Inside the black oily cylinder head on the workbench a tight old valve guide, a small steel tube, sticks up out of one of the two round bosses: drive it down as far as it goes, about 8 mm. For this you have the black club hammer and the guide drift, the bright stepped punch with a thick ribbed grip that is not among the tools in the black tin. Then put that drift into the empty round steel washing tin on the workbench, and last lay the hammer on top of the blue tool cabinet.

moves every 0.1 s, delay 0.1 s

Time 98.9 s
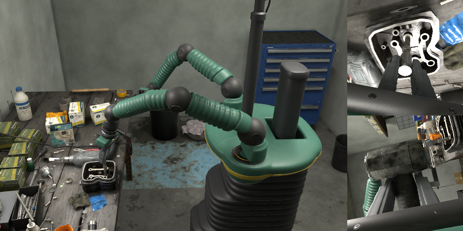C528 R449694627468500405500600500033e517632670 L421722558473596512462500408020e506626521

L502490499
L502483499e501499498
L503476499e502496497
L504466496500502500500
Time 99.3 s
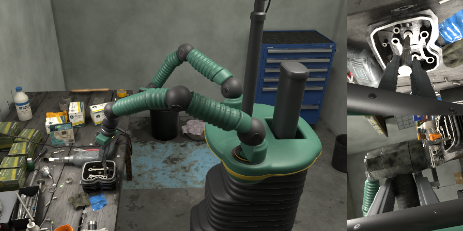C528 R449694627468500405500600500033e517632670 L421717559473596511461500408020e508624520

L506460491499505501500
L511463484497510501500
L516469477496514502500
L517473473496517502500
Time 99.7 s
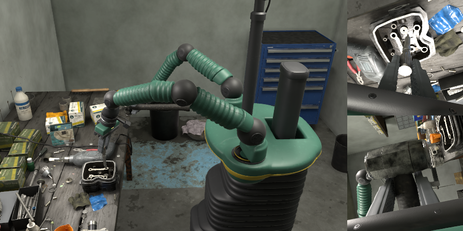C528 R449694627468500405500600500033e517632670 L424703553473596511450496414020e513616515

L518474471495518502500
L518475471495518502500
L518477472495517502500
L514481478496514501500
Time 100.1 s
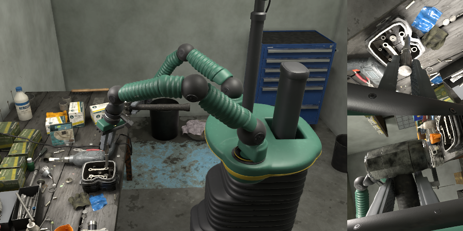C528 R449694627468500405500600500033e517632670 L431693542473595512430488430020e522608507

L511486485497510500500
L506492492
R502496499
L502498498500500501500
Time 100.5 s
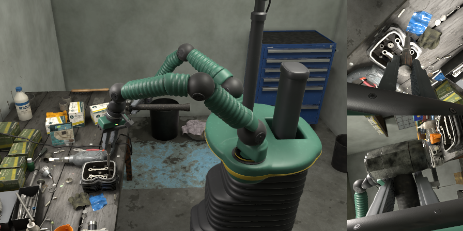C528 R449694627468500405500600500033e517633670 L433690538474596511424487437020e524607505

hold
hold
hold
B501499499
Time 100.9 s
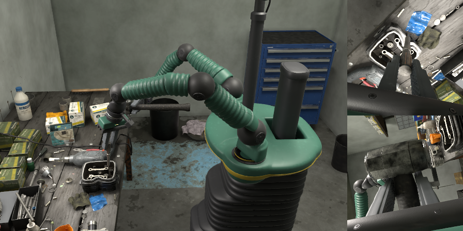C528 R449694627468500405500600500033e517632670 L433690538473596511424486437020e524606505

B504497497
B508494493
B513491489
B517487485
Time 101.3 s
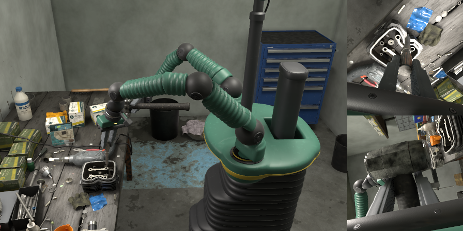C528 R447693631466501406500600501033e516633674 L429690543473596512423486438020e520607508

B522483482
B526480478
B529478474
B532475471
